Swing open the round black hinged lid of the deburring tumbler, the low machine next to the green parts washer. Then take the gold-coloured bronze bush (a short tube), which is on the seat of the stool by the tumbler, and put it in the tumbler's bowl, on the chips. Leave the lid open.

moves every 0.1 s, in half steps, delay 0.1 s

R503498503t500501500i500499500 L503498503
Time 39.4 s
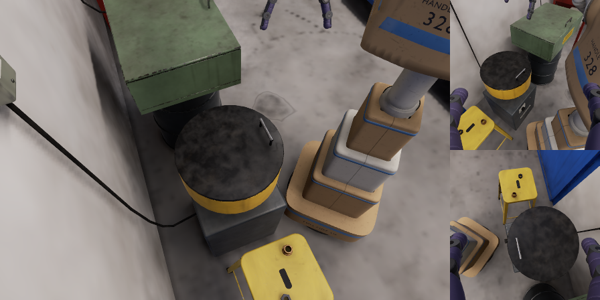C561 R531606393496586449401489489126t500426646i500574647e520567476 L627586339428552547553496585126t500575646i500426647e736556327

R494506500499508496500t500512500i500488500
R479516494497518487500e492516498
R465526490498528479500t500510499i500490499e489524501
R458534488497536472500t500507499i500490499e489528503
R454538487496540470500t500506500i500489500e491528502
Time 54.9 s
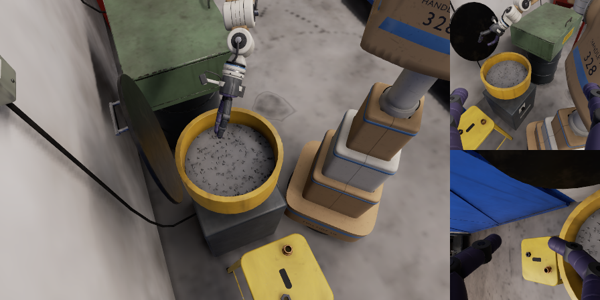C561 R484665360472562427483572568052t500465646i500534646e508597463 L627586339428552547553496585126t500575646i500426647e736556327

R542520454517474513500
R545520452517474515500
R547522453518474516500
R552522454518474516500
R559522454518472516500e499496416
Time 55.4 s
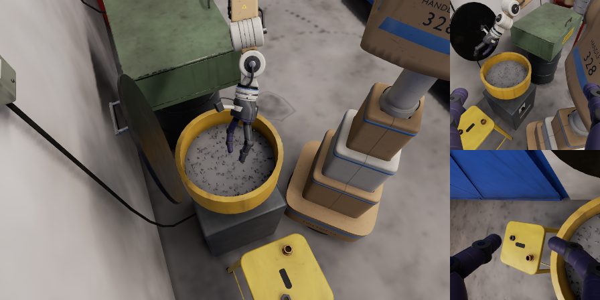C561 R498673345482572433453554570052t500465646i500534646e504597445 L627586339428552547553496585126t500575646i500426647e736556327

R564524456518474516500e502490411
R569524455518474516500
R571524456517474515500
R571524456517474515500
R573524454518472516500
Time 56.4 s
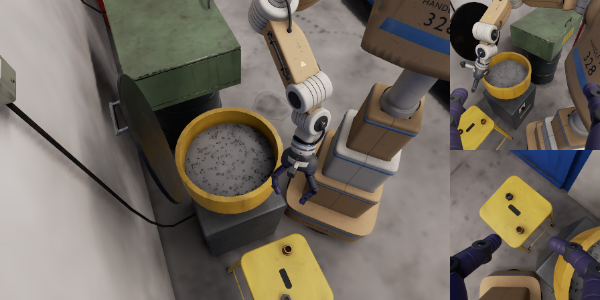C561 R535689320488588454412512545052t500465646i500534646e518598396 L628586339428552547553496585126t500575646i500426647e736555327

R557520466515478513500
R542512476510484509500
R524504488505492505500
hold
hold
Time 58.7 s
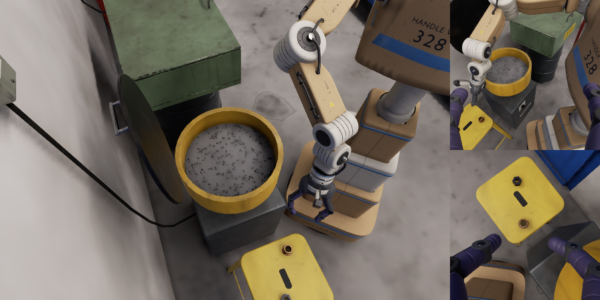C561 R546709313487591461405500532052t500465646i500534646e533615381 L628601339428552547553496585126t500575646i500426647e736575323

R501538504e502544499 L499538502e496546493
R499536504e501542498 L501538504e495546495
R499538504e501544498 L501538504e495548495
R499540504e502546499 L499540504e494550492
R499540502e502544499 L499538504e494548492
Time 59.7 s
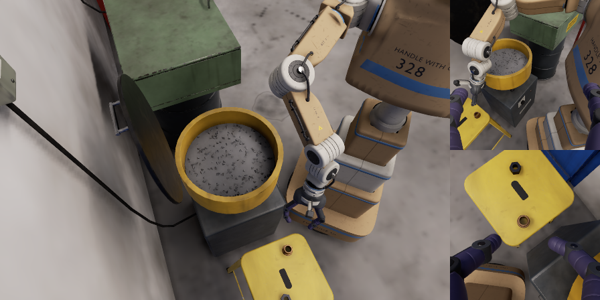C561 R546731313487591461405500532052t500465646i500534646e532638381 L628623339428552547553496585126t500575646i500426647e735601320

R501538502e501542498 L499538504e493546494
R499540502e501546498 L499542504e494550492
R499538502e501544498 L499538504e494548492
R501538504e501544498 L499538502e494548492
R499536502e501542498 L501536502e494546492
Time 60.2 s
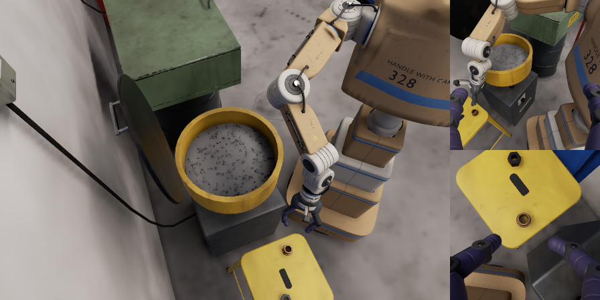C561 R546742313487591461405500532052t500465646i500534646e532649381 L628635339428552547553496585126t500575646i500426647e735614319

R499534502e501540498 L501534504e494544492
R501530502e501536498 L499530504e493542494
R501530504e499538498 L499532504e491546493
R499528502e496538499 L501528504e491548493
R499520502e498532499 L501520504e492538492
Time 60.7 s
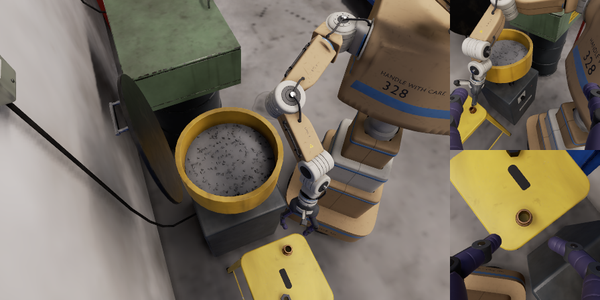C561 R546752313487591461405500532052t500465646i500534646e531660381 L628645339428552547553496585126t500575646i500426647e734627317

R501508502e501518498 L499510502e492524492
Le493510494
hold
hold
R499500502
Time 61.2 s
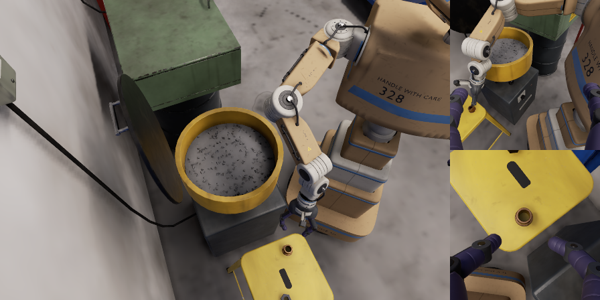C561 R546755313487591461405500532052t500465646i500534646e530664381 L628647339428552547553496585126t500575646i500426647e733632316

hold
R498508499 L501498504
R497530489
R495552480
R494562476500498500500 L499498502
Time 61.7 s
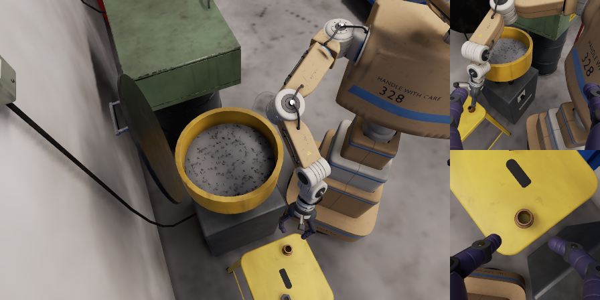C561 R545760311487591461405500532052t500465646i500534646e532666380 L628648339428552547553496585126t500575646i500426647e733632316

R494562476
R495548482
R496536486498500501500
R495532488
R495530488
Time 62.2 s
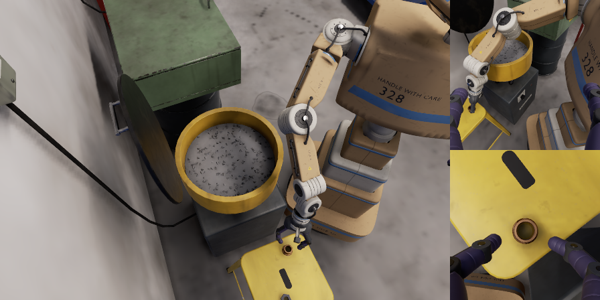C561 R544775305487591461405500531052t500465646i500534646e542677376 L628648339428552547553496585126t500575646i500426647e733632316

R495530488
R496524491
hold
hold
hold
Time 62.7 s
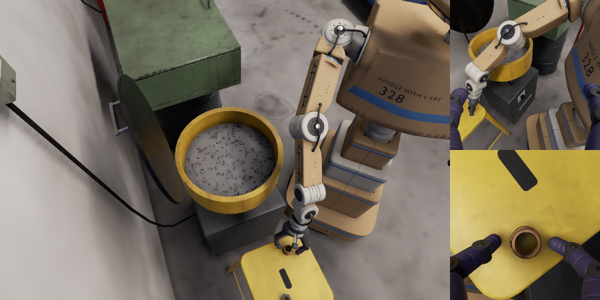C561 R543781302487591461405500531052t500465646i500534646e551684375 L628648339428552547553496585126t500575646i500426647e733632316

hold
hold
hold
R500496506
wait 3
Rt500505500i500495500
hold
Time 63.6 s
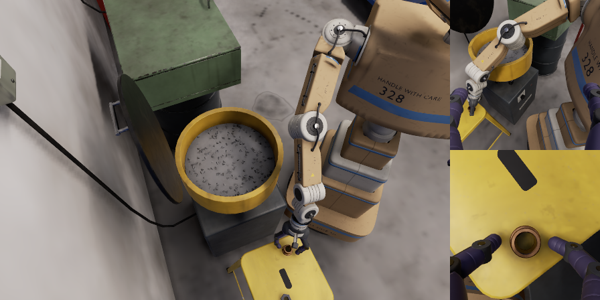C561 R543781302487591461405500532052t500465646i500534646e551684375 L628648339428552547553496585126t500575646i500426647e733632316

Rt500505500
Rt500505500i500495500
Rt500505500i500495500
Rt500505500i500495500
Rt500505500i500495500
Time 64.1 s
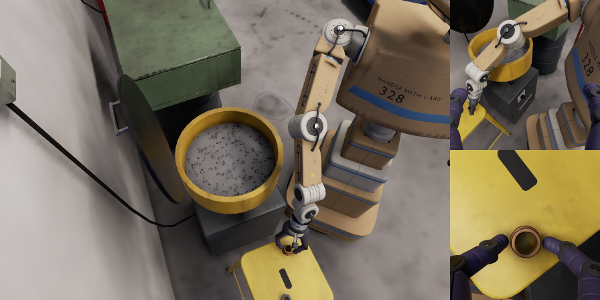C561 R543781302487591461405500532037t500473646i500527646e551684375 L628648339428552547553496585126t500575646i500426647e733632316

Rt500505500i500495500
Rt500505500i500495500
Rt500502499i500498499
Rt500508497i500489496
Rt500514495i500480493
R501486504t500516494i500476491
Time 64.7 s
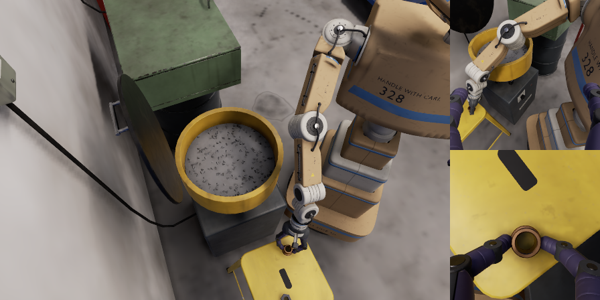C561 R543781302487591461405500532028t500479646i500523646e551684375 L628648339428552547553496585126t500575646i500426647e733632316

R499462504
R498438508t500516494i500476491
R494420513
R492414514
R492426514
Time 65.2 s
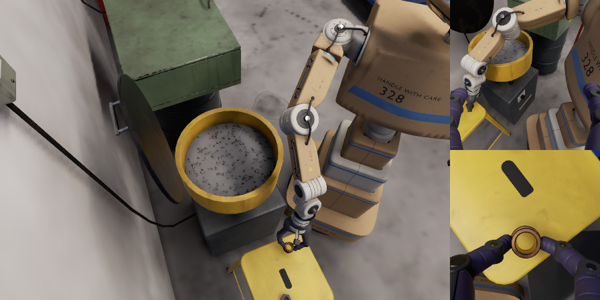C561 R542769303487591460405500532025t500480646i500522646e541674376 L628648339428552547553496585126t500575646i500426647e733632316

R495446511
R498472508
R499490504
hold
hold
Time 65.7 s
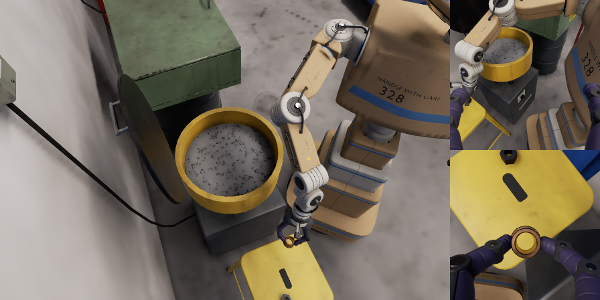C561 R541758305487591461405500532025t500480646i500522646e535666378 L628648339428552547553496585126t500575646i500426647e733632316

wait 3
R499498502
hold
hold
R494466513500504500500
R487434523500508500500
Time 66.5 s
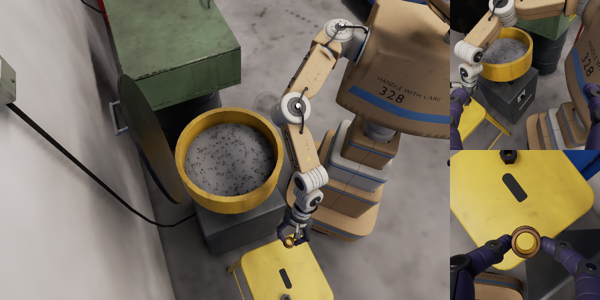C561 R541758305487591461405500532025t500480646i500522646e535667378 L628648339428552547553496585126t500575646i500426647e733632316

R483412531500510500500
R480400536500512500500
R477396537500514500500
R475394539500514500500
R471400544502514499500
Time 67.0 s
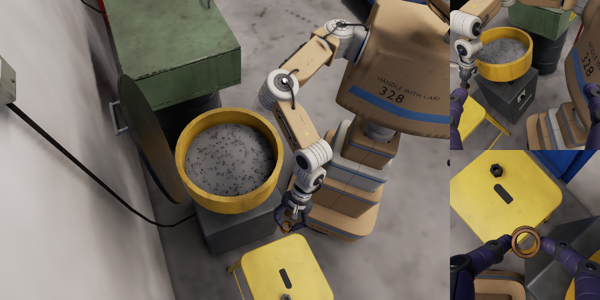C561 R536733313483591462409500542025t500480646i500522646e526652384 L628648339428552547553496585126t500575646i500426647e733632316

R466410548502516499500
R450434559502516501500e473458544
R434460571502518501500e465466559
R426480577502518501500e461484566
R421492580502518501500e459500572
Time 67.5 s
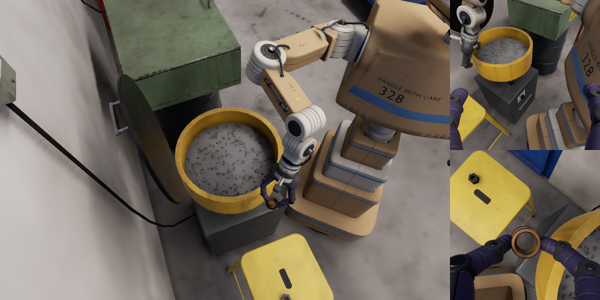C561 R522716329477591465417500555025t500480646i500522646e517640397 L628647339428552547553496585126t500575646i500426647e733633316

R421498580500518500500e462508575
R424498576500516500500e467514574
R424496576502516501500
R426496577502518501500
R426498577500518500500
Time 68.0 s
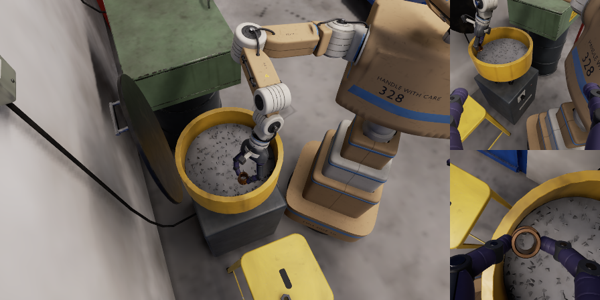C561 R500716350472591469426500568025t500480646i500522646e507642419 L628648339428552547553496585126t500575646i500426647e733632316

R426506577500516500500
R436524571502516501500
R450542561501514502500
R461558549499512502500
R475566539500510500500
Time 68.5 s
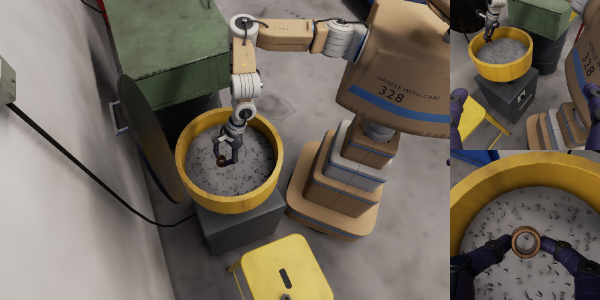C561 R482724368468591474437500578025t500480646i500522646e504648437 L627648339428552547553496585126t500575646i500426647e733632316

R483570532500510500500
R486570527499508502500
R491558518499504502500
R497542512
R500534506
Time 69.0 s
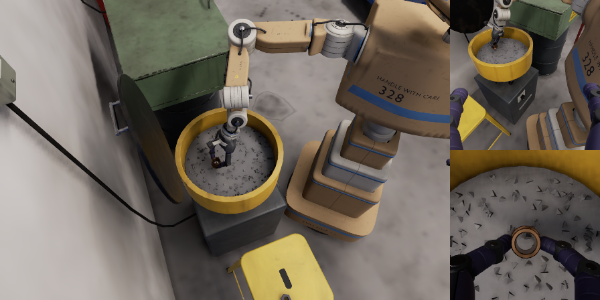C561 R477742376466591477442500582025t500480646i500522646e503655441 L627648339428552547553496585126t500575646i500426647e733632316

R503528503
R504522501
R504518501
R504508501
R504500501500502500500
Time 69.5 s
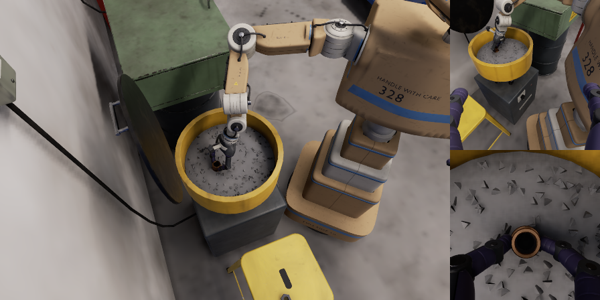C561 R477750376466591476442500582025t500480646i500522646e503658440 L627648339428552547553496585126t500575646i500426647e733632316

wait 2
R502496501t500512496i500482494
Rt500504499i500494499
R502494501t500499500i500501500
R502490501t500497500i500503500
R500476500t500495500i500504500
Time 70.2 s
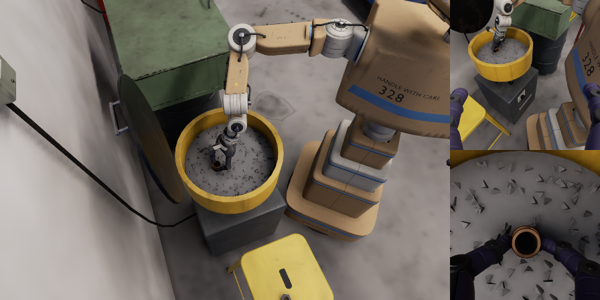C561 R477750376466591477443500582028t500479646i500523647e503658440 L628648339428552547553496585126t500575646i500426647e733632316

R500458500t500482500i500517500e499484504
R502446501t500477500i500521500e498480506
R500438500t500483500i500517500e499480504
R498428499e501480502
R499418498500500500500e503474503
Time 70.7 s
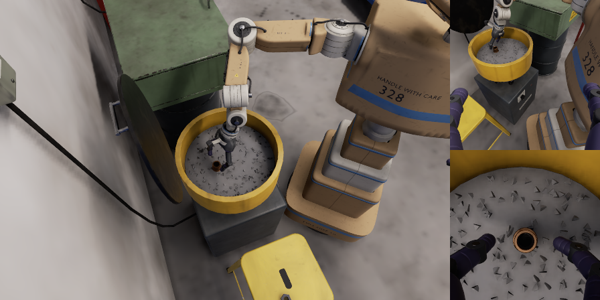C561 R477739376466591476443500582070t500456646i500542647e503654442 L628648339428552547553496585126t500575646i500426647e733632316

R499412498
R497412497
R499426498
R499444498
R501470498
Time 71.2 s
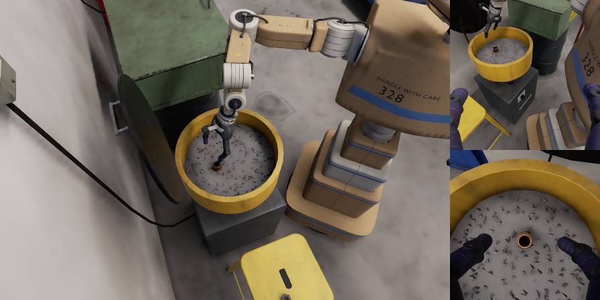C561 R476717375466591476443501582074t500455646i500545647e504648444 L628648339428552547553496585126t500575646i500426647e733632316

hold
hold
hold
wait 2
R504496499
hold
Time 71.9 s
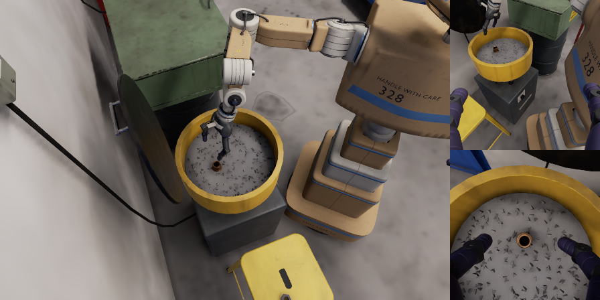C561 R476714375466591476443500582074t500455646i500545647e504647443 L627648339428552547553496585126t500575646i500426647e733632316

hold
hold
hold
hold
hold
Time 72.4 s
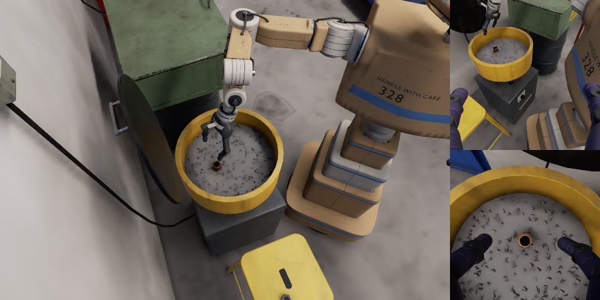C561 R476714374466591476443500582074t500455646i500545647e504647443 L627648339428552547553496585126t500575646i500426647e733632316

hold
hold
hold
hold
hold
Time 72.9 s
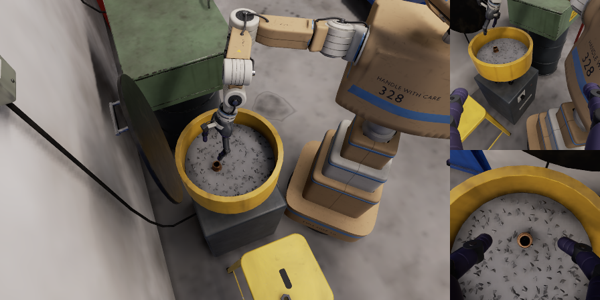C561 R476714374466591476443500582074t500455646i500545647e504647443 L627648339428552547553496585126t500575646i500426647e733632316

done
